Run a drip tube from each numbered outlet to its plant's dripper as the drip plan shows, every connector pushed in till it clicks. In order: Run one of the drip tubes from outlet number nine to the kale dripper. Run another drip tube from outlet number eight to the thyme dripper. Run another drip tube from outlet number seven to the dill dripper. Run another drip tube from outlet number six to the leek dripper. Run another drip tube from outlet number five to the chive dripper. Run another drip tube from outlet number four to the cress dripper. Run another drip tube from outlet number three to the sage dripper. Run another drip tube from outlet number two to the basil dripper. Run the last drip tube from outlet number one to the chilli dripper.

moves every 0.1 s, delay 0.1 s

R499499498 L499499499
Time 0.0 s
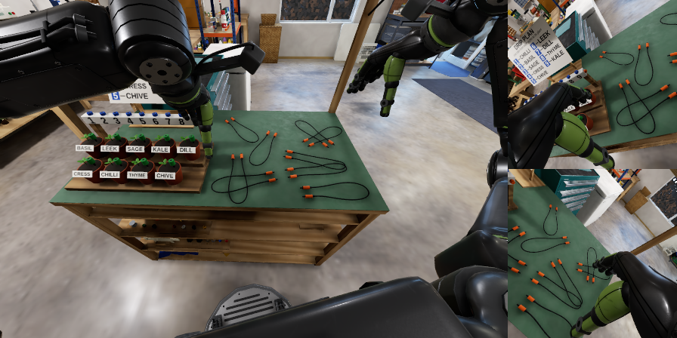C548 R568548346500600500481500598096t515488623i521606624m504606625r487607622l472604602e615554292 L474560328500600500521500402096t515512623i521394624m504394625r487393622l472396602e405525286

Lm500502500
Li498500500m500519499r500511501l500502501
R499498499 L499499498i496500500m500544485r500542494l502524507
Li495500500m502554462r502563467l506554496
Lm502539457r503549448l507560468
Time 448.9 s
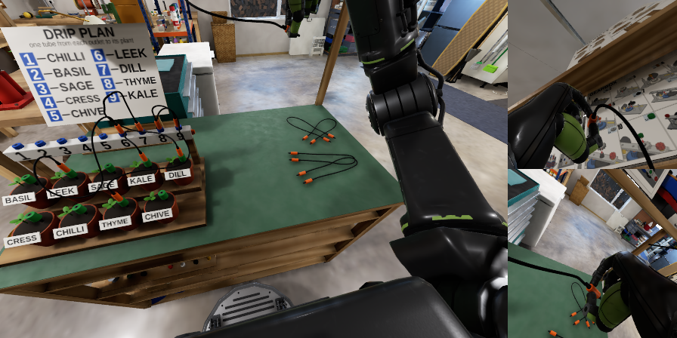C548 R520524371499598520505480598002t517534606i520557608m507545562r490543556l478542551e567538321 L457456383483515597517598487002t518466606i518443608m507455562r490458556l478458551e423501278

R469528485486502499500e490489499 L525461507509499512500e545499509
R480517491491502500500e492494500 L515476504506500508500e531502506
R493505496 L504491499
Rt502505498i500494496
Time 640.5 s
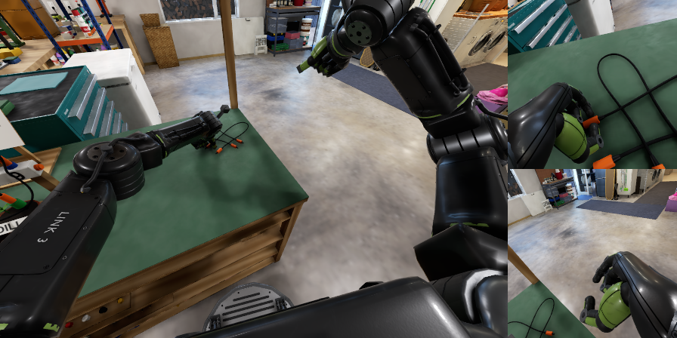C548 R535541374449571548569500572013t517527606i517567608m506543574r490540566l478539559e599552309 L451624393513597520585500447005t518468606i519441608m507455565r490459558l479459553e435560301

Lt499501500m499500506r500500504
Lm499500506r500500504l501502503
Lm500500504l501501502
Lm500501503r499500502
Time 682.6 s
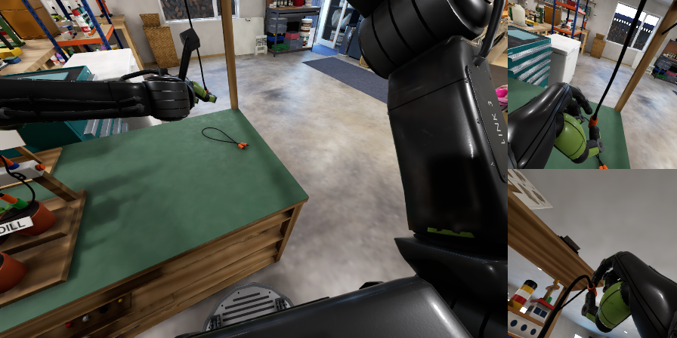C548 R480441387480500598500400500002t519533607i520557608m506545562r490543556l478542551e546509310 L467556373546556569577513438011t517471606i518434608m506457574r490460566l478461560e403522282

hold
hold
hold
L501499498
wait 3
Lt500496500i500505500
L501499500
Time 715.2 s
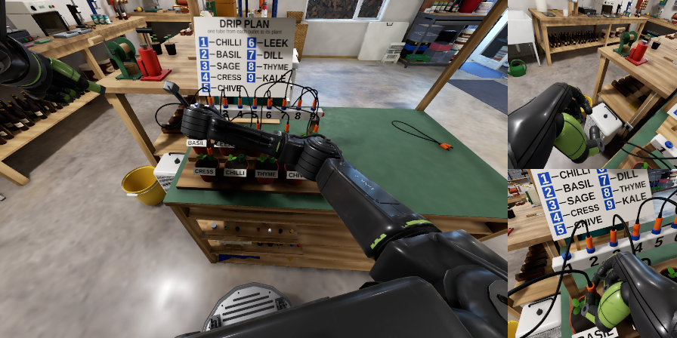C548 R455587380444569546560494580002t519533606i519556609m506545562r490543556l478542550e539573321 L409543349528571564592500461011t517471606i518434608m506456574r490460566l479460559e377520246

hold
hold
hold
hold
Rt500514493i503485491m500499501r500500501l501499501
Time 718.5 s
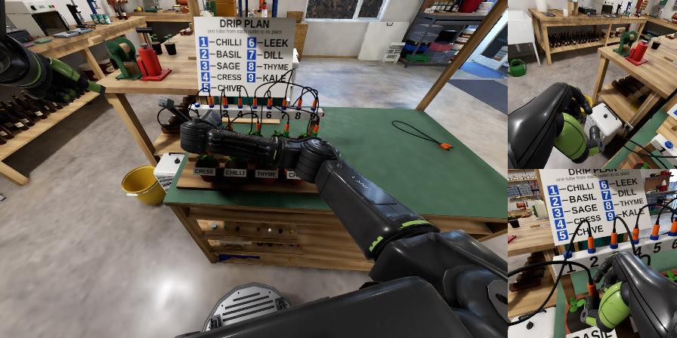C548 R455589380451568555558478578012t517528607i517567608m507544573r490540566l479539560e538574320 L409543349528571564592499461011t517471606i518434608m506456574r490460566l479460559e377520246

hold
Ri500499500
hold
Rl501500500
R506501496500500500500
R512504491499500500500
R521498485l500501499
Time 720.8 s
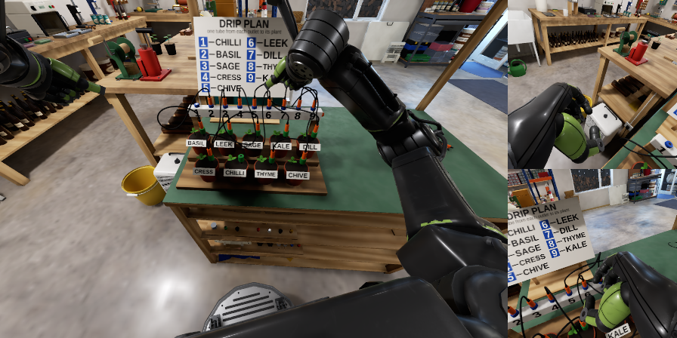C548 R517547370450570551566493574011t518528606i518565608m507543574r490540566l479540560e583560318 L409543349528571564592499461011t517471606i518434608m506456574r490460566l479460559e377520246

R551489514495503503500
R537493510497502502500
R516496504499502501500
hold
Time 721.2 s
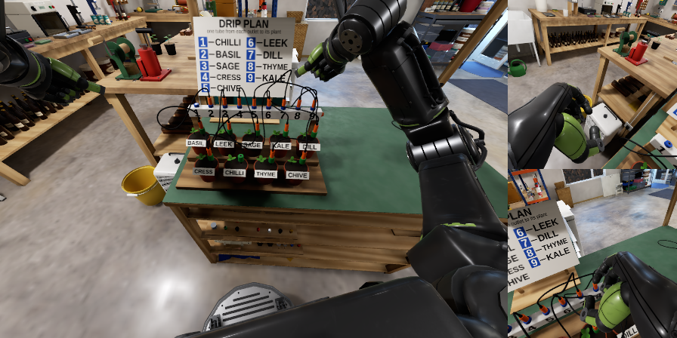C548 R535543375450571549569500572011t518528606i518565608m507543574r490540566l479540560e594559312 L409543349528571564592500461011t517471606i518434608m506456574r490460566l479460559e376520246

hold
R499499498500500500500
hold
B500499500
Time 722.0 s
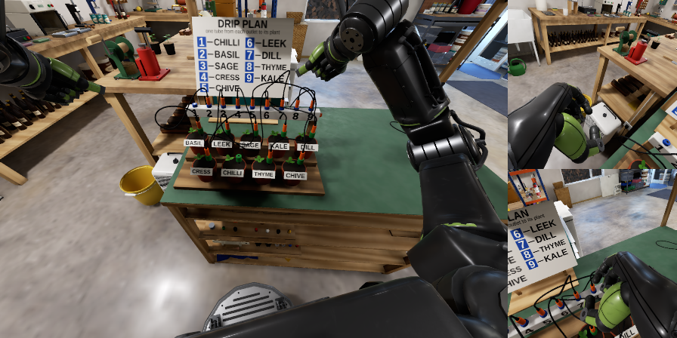C548 R536543375450572549570500571011t518528606i518565608m507543574r490540566l479540560e595559312 L410544350528571564592499461011t517471606i518434608m506456574r490460566l479460559e377520246

B496454500
B495448500
B495443500
B495440500
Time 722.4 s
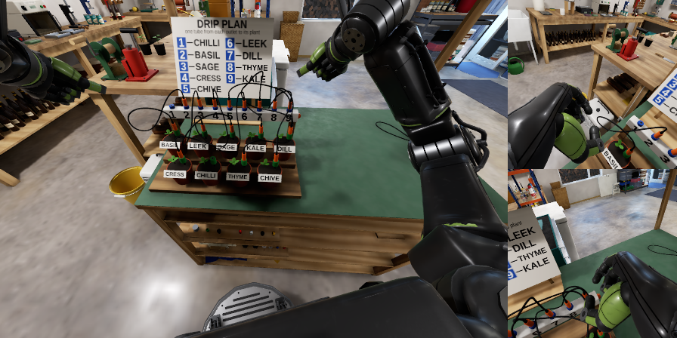C548 R536543375450571549570501571011t518528606i518565608m507543574r490540566l479540560e592559311 L410543349528572564592500461011t517471606i518434608m506456574r490460566l479460559e374520246

B494440500
B494441499
B495445499
R500499499 B496451500
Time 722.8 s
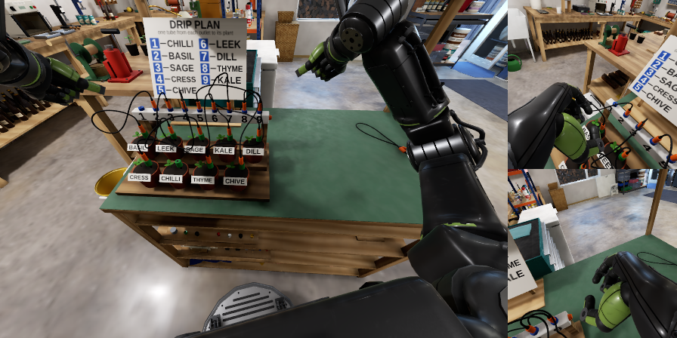C548 R535543375450571549570500571011t518528606i518565608m507543574r490540566l479540560e591559312 L409543349528572564592500461011t517471606i518434608m506456574r490460566l479460559e373520245

B497458500
B497467500
B498477500
B499488500
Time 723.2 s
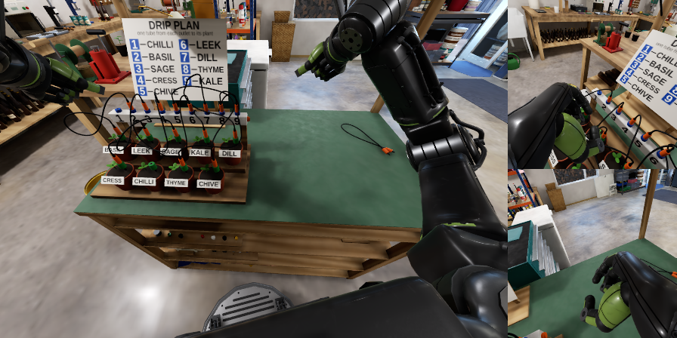C548 R535544375449571549570501572011t518528606i518565608m507543574r490540566l479540560e592559311 L409543349527572564592500461011t517471606i518434608m506456574r490460566l479460559e374520245

hold
hold
hold
hold
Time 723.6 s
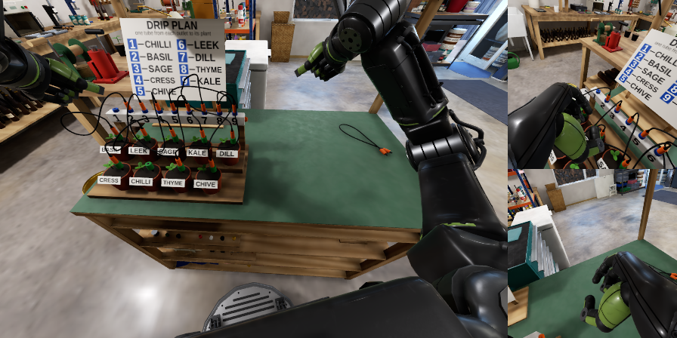C548 R535543375450571549570500572011t518528606i518565608m507543574r490540566l479540560e595559312 L409543349528571564592499461011t517471606i518434608m506456574r490460566l479460559e377521246

hold
hold
hold
hold
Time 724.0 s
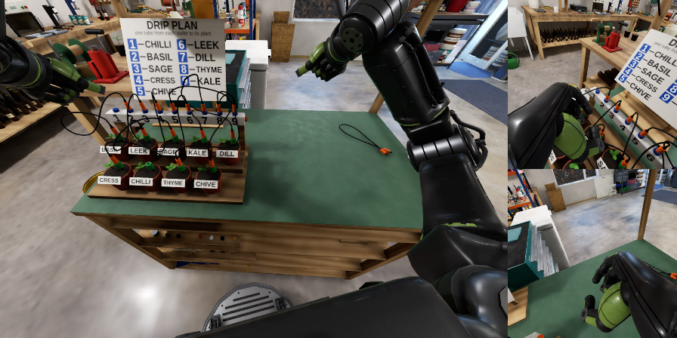C548 R535543375450571549570500571011t518528606i518565608m507543574r490540566l479540560e595559312 L409543349528572564592500461011t517471606i518434608m506456574r490460566l479460559e376520246

hold
R519509500496502497500t500499500i500502500
R538519501493505495500
R545523501491505495500
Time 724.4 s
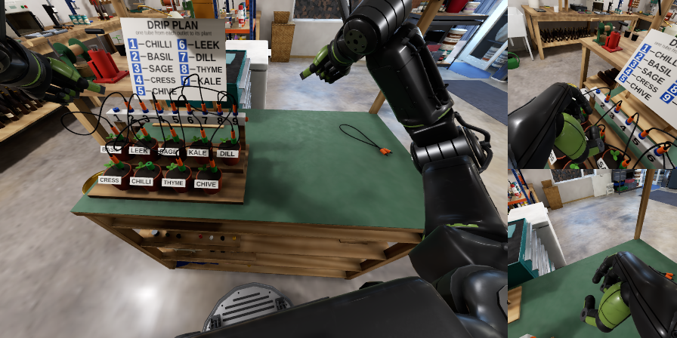C548 R541546375453575547572501570012t518528606i518566608m507543574r490540566l479540560e597560311 L409543349528571564592499461011t517471606i518434608m506456574r490460566l479460559e377520246

R545524501491505494500
R544523501491506494500
R543523501491506494500
R543523502491505494500e518499483
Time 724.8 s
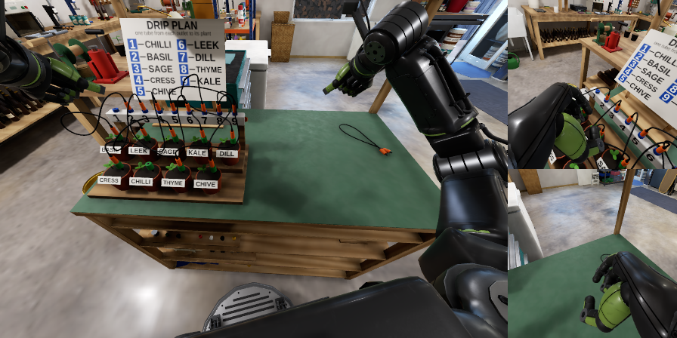C548 R561558376463584539577504563013t518527606i518567608m507543574r490540566l479540560e605562303 L409543349528571564592500461011t517471606i518434608m506456574r490460566l479460559e376520246

R543523502491505493500
R544523501491505493500
R543523501492505494500
R543523502492506494500
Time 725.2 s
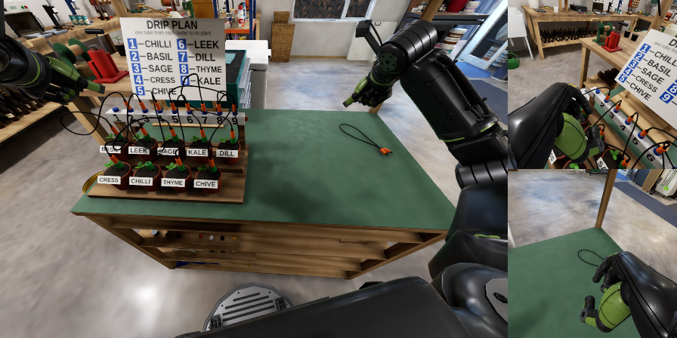C548 R583570376475593528583505556013t518527606i518567608m507543574r490540566l479540560e613562295 L409543349528572564592500461011t517471606i518434608m506456574r490460566l479460559e377520246

R543523502491506494500
R543523502491506494500
R543523502491506493500
R542523502491505493500
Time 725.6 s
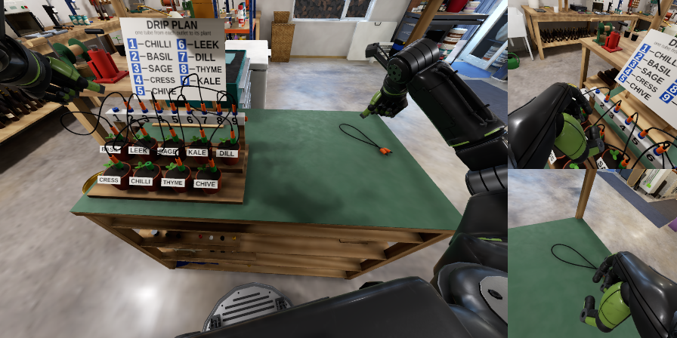C548 R600579377484597518587505548013t518527606i518567608m507543574r490540566l479540560e615562292 L409543350528572564592500461011t517471606i518434608m506456574r490460566l479460559e377520246

R543523502492505494500
R543524501492505494500
R542524501492505493500e498499503
R540526502492506493500
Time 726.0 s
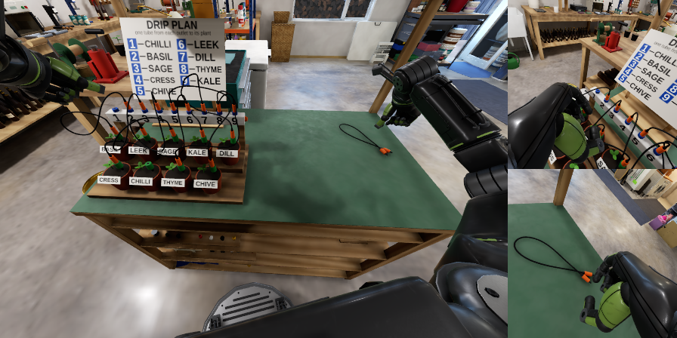C548 R620591377494600505591503541013t518527606i518567608m507543574r490540566l479540560e615563292 L409543350528572564592500461011t517471606i518434608m506456574r490460566l479460559e376520246

R537529502493505494500
R526538501495503496500
R514540500497502497500
R505526500
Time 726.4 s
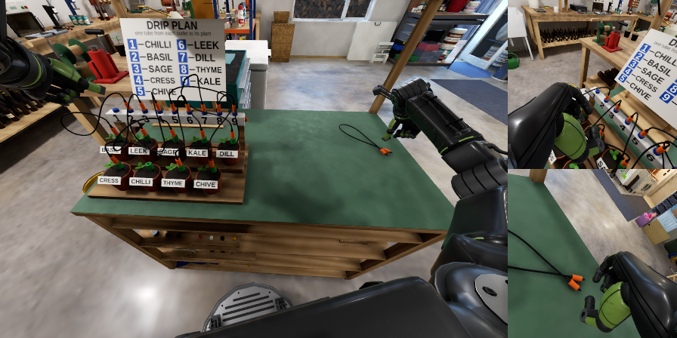C548 R634606378501600495594501535013t518527606i518567608m507543574r490540566l479540560e613566294 L409543350528572564592500461011t517471606i518434608m506456574r490460566l479460559e376520246

hold
hold
hold
hold
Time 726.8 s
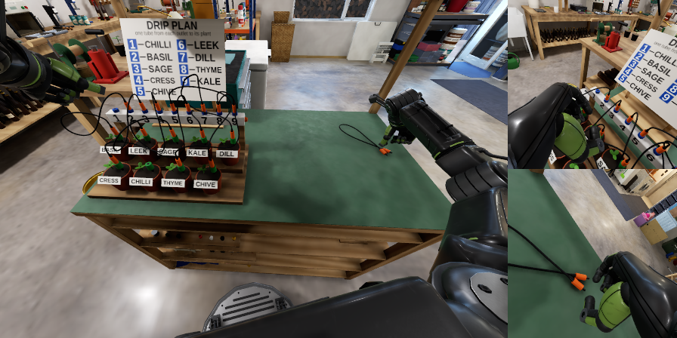C548 R635611378502600495594500535013t518527606i518567608m507543574r490540566l479540560e612568294 L409543349528572564592500461011t517471606i518434608m506456574r490460566l479460559e376520246

hold
R499499499
R498499499
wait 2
R499498499
hold
R499499498
R500501497500501500500
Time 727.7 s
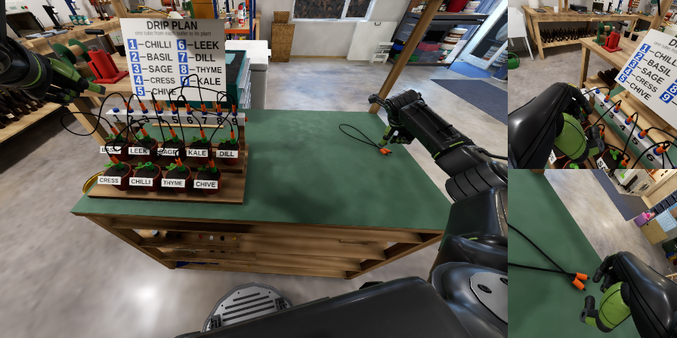C548 R634611378502600495594500535013t518527606i518567608m507543574r490540566l479540560e612568295 L409543349528572564592500461011t517471606i518434608m506456574r490460566l479460559e376520246

R501503497
R502503497500502500500
R502503497
R501503497501501500500
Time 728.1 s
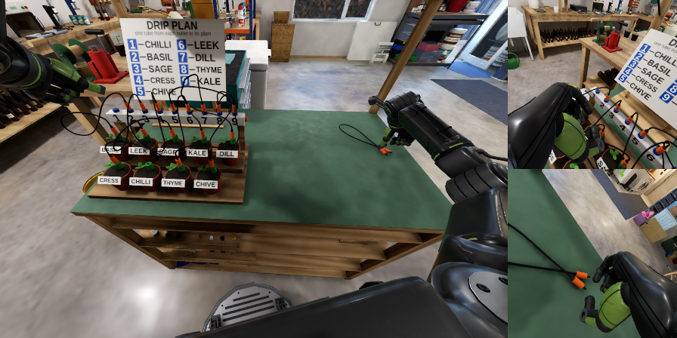C548 R635612377502600495594500533013t518527606i518567608m507543574r490540566l479540560e613569294 L409543349528572564592500461011t517471606i518434608m506456574r490460566l479460559e376520246

R501503497501501500500
R501503497500502500500
R501503497
R501503497500501500500
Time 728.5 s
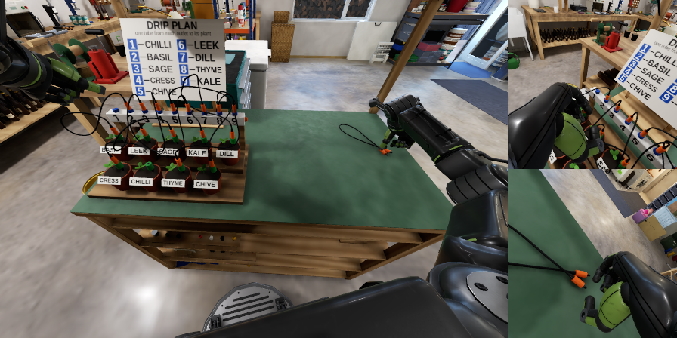C548 R636614376502600495595500531013t518527606i518567608m507543574r490540566l479540560e613569294 L409543349528572564592500461011t517471606i518434608m506456574r490460566l479460559e376520246

R501503497500501500500
R501503497500502500500
R501503497
R501503497500501500500
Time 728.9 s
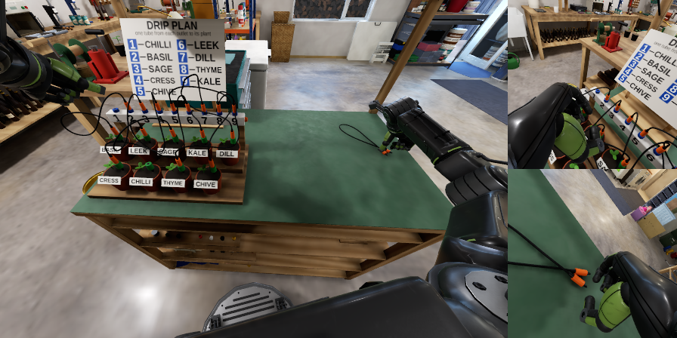C548 R636617376502600495596500529013t518527606i518567608m507543574r490540566l479540560e613570293 L409543349528572564592500461011t517471606i518434608m506456574r490460566l479460559e376520246

R501503497500501500500
R501503497500502500500
R501503497
R501503497501501500500
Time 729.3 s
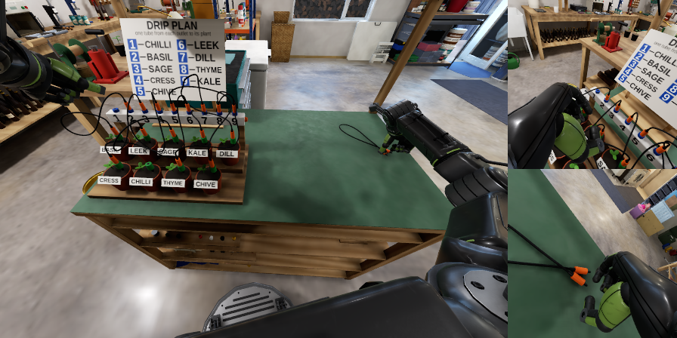C548 R637619375501600495596500527013t518527606i518567608m507543574r490540566l479540560e613570293 L409543349528572564592500461011t517471606i518434608m506456574r490460566l479460559e376520246

R501503497501501500500
R501503497500502500500
R501503497
R500503497
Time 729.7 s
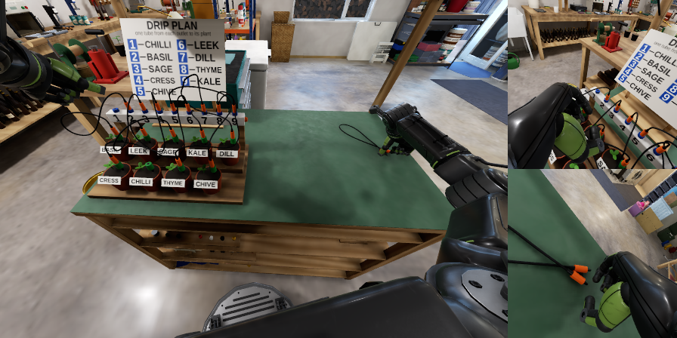C548 R638621374501600495597500525013t518527606i518567608m507543574r490540566l479540560e613571292 L409543349528572564592500461011t517471606i518434608m506456574r490460566l479460559e376520246

R500503498500501500500
R500503498
R500504498
R500504498
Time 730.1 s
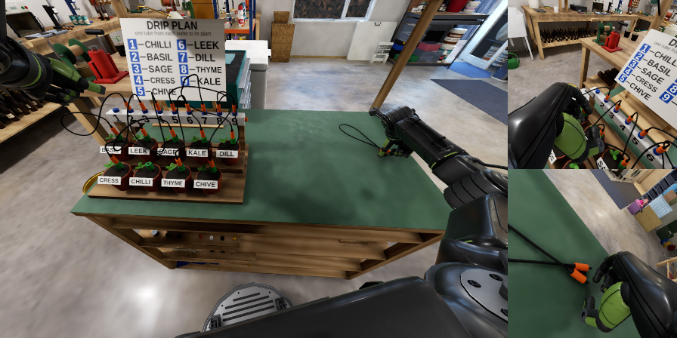C548 R638623373501600495597500524013t518527606i518567608m507543574r490540566l479540560e613572292 L409543350528572564592500461011t517471606i518434608m506456574r490460566l479460559e376520246

R499503499
R499502499
R499501499
R499501499
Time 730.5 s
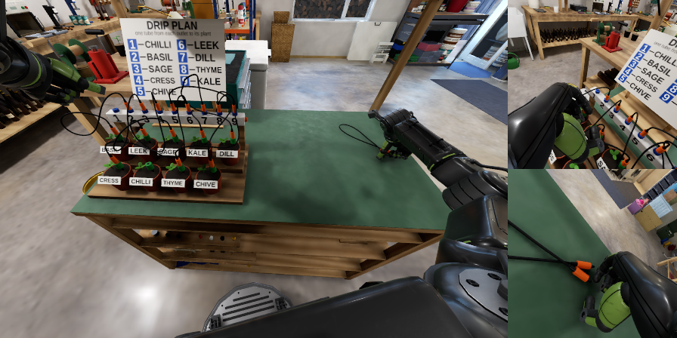C548 R638625373501600495597500524013t518527606i518567608m507543574r490540566l479540560e613573292 L409543349528572564592500461011t517471606i518434608m506456574r490460566l479460559e376520246

hold
R500501499
hold
R499498499
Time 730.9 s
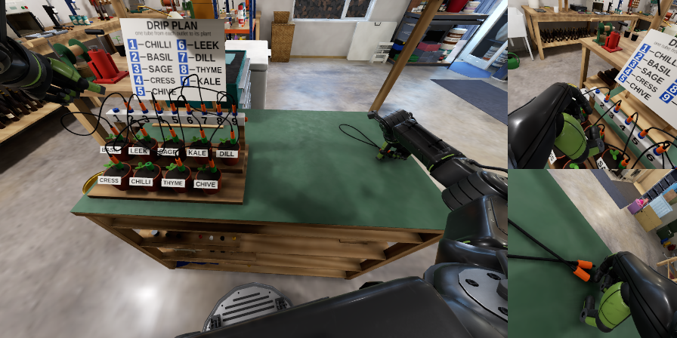C548 R639626373501600495597500524013t518527606i518567607m507543574r490540566l479540560e613573292 L409543350528572564592500461011t517471606i518434608m506456574r490460566l479460559e376520246

R499498499i499500501
hold
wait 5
R500498499i500501500
R500497500
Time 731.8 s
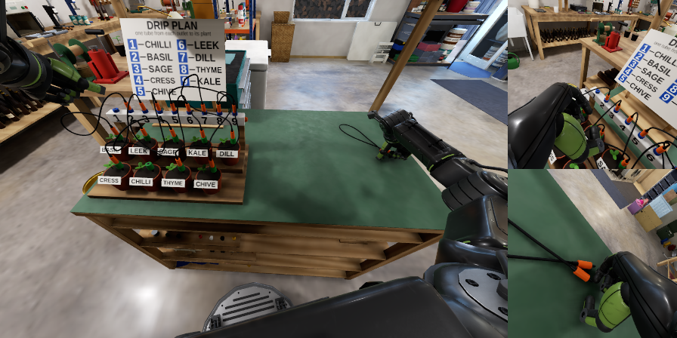C548 R638625373501600495597500524013t518527606i517567608m507543574r490540566l479540560e613573292 L409543350528572564592500461011t517471606i518434608m506456574r490460566l479460559e376520246

R500497502
R500498504
R501499505
R501498504
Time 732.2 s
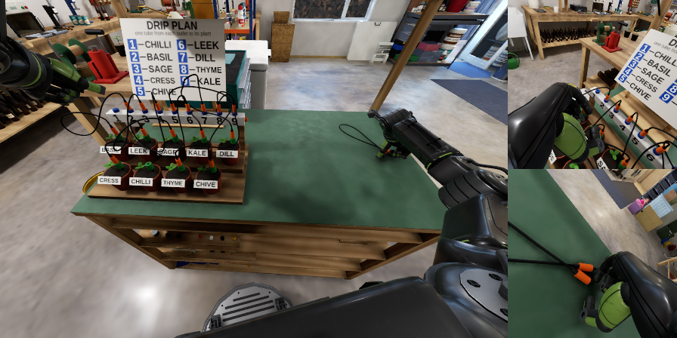C548 R639625375501600495597500524013t518527606i517568608m507543574r490540566l479540560e612573294 L409543350528572564592500461011t517471606i518434608m506456574r490460566l479460559e376520246

R501498504i500499500
R501498504
R501498504
R501498504
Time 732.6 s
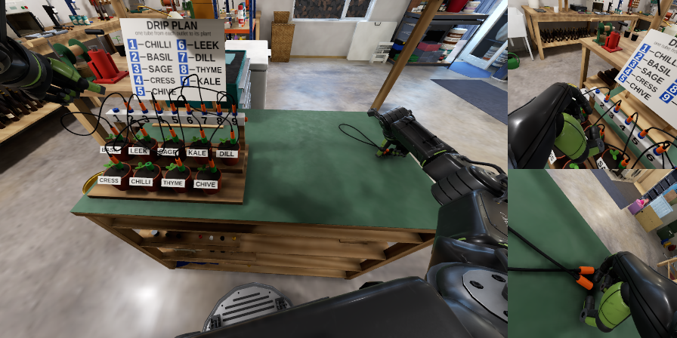C548 R640625377501600495597500524013t518527606i517567608m507543574r490540566l479540560e610573296 L409543349528572564592500461011t517471606i518434608m506456574r490460566l479460559e376520246

R500499504
R500499504
R500498504
R500498503
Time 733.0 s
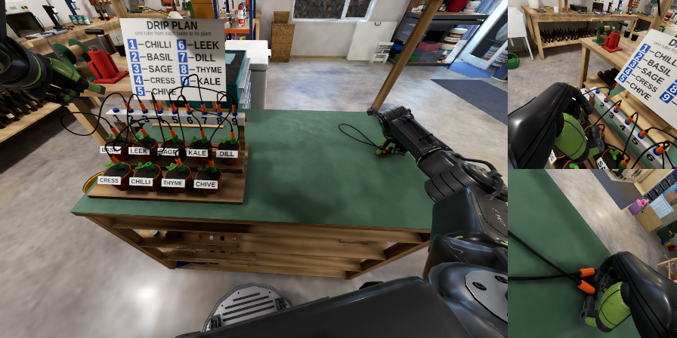C548 R640625379501600495597500524013t518527606i517567608m507543574r490540566l479540560e607573299 L409543349528572564592500461011t517471606i518434608m506456574r490460566l479460559e376520246

R499498503
R499498502
hold
hold
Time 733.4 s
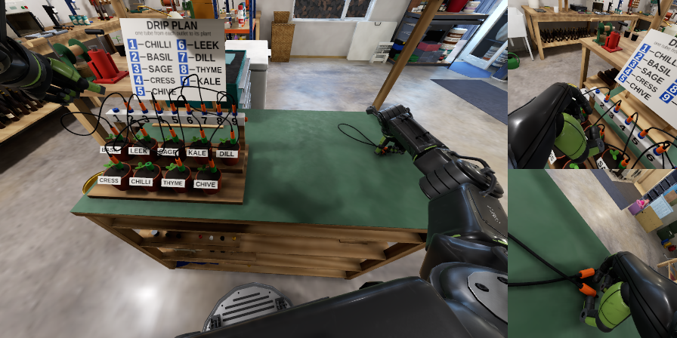C548 R640625381501600495597500524013t518527606i517567608m507543574r490540566l479540560e606573300 L409543349528572564592500461011t517471606i518434608m506456574r490460566l479460559e376520246

R498500500t500502500i500498500
R497502500t500505500i501495500
R498502500
Ri501495500
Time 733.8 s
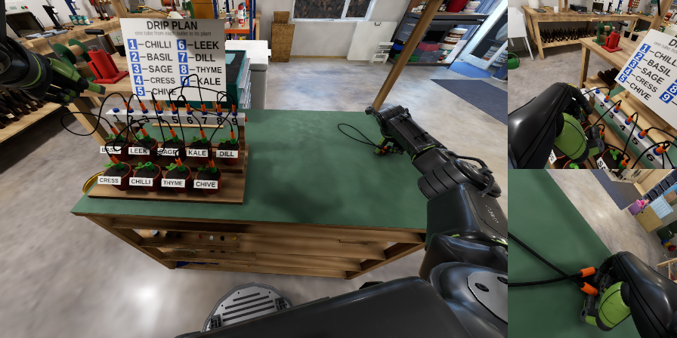C548 R640626381501600495597500524008t518530607i518564607m507543574r490540566l479540560e605573301 L409543349528572564592500461011t517471606i518434608m506456574r490460566l479460559e376520246

R498501499t500502500i500496501
Ri500496501
Rt500502500i500496501
Rt500503500i501495501
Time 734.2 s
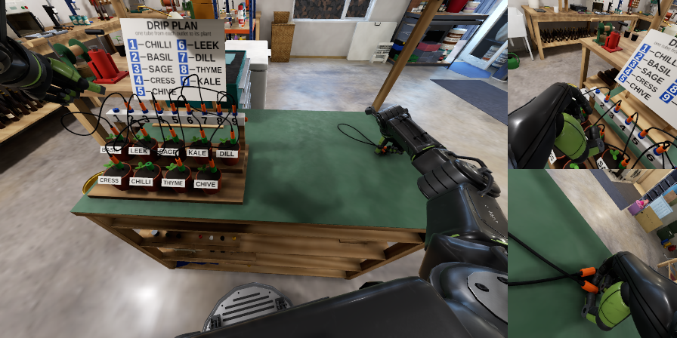C548 R640626381501600495597500524004t518533607i518559608m507543574r490540566l479540560e605573301 L409543350528572564592500461011t517471606i518434608m506456574r490460566l479460559e376520246

Rt500500499i500499499
Rt500503498i500497498m500500498r500501498l500500498
Rt501506496i501494496m500500497r500500497
Rt501507496m500500497r500500497l501500497
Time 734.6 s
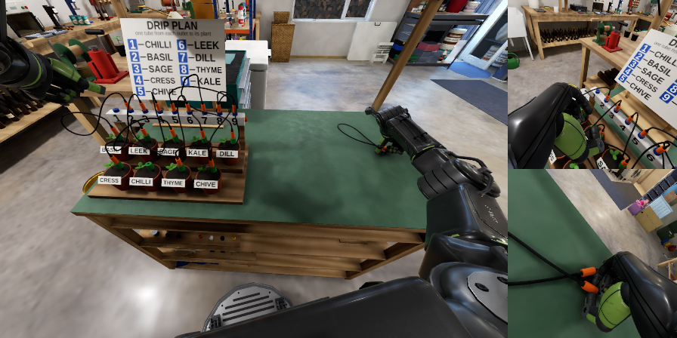C548 R640626381501600495597500524002t518534606i518558607m507544573r490540565l479540559e605573301 L409543350528572564592500461011t517471606i518434608m506456574r490460566l479460559e376520246

Rt501507497i501493498m500500497r500500497
Rm500500497r500500497l501500498
Rm500500497r500500497l500500498
Rm500500497r500500497l500500498
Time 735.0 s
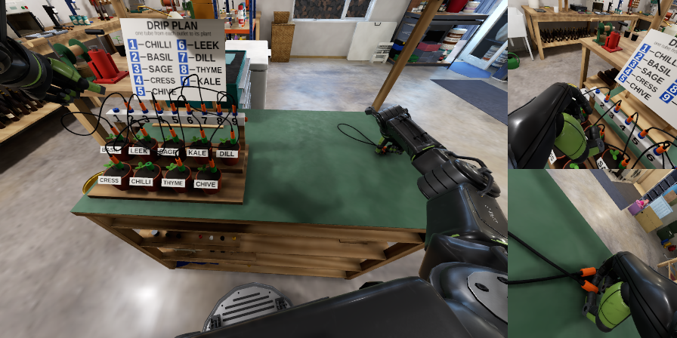C548 R640626381501600495597500524001t518534606i519557607m507544568r491540561l479540556e605573301 L409543350528572564592500461011t517471606i518434608m506456574r490460566l479460559e376520246

Rt500504498i500496498m500500499r500500499l500500499
R499500499t500501500i500499500m500500502r500500501l500500501
R499499499t500498500i500502500m500500502
R499498499t500496501i499504500
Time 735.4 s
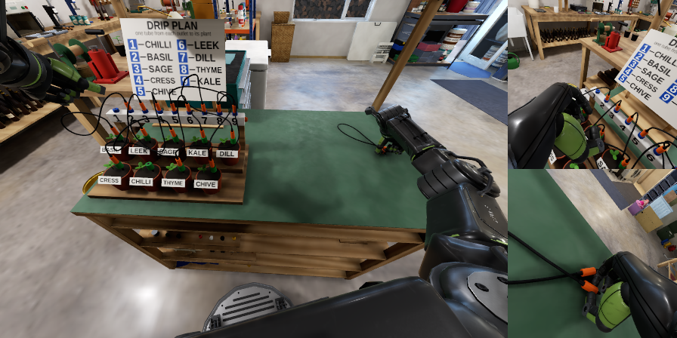C548 R640626381501600495597500524002t518534606i518558607m507544568r491540560l479540555e605573301 L409543350528572564592500461011t517471606i518434608m506456574r490460566l479460559e376520246

R499497499t500496500i499504500r500500501
R499497501
R498498503i500503500m500500503r500500502l500500502
R498498503m500500504r500500503
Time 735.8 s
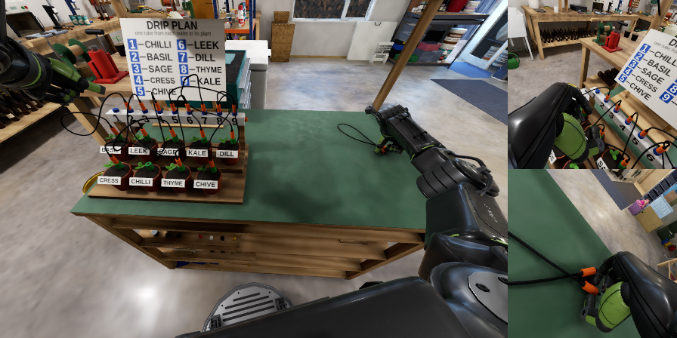C548 R639625382501600495597500524009t518529606i518563607m507544570r491540562l479540556e604573302 L409543349528572564592500461011t517471606i518434608m506456574r490460566l479460559e376520246

R499498503m500500504r499501503
R498498503i500501501r500500502l500500502
Rr500500502
hold
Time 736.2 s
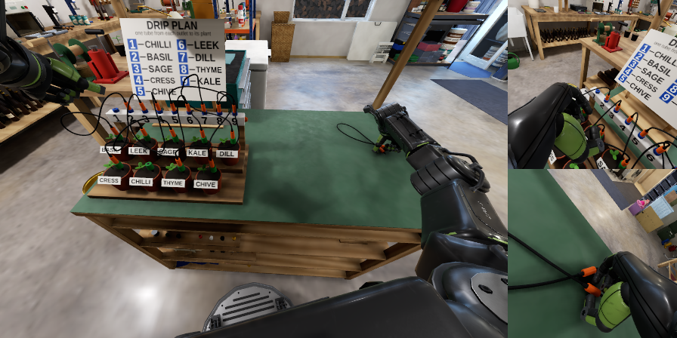C548 R639625383501600495597500524009t518529606i518564608m507543573r490540565l478540559e602573303 L409543349528572564592500461011t517471606i518434608m506456574r490460566l479460559e376520246

R500499499
hold
hold
hold
R499500499t500505500i500495500m499500501
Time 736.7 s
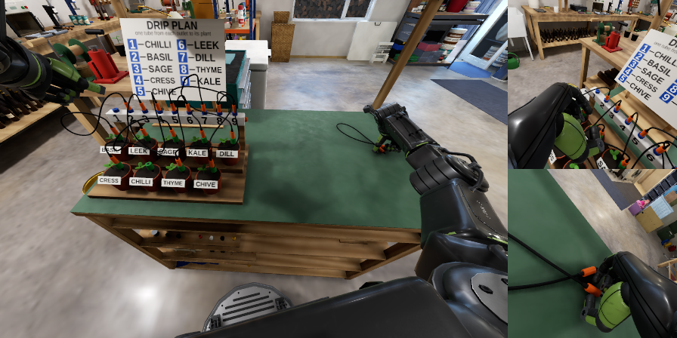C548 R639625384501600495597500524010t518529606i518565608m507544573r490540566l478540559e602573304 L409543349528572564592500461011t517471606i518434608m506456574r490460566l479460559e376520246

R499502499
Ri501495500
Ri501495500
Rt500501500
